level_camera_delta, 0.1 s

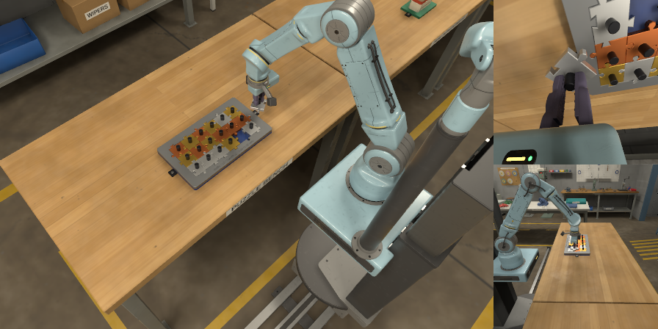R 45 970 892, 1 100 0, -77 1 -64, 13. Base. Camera 1060, 1 84 55, 100 -1 0

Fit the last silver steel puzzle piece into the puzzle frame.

R488499479500472500487 B500500500
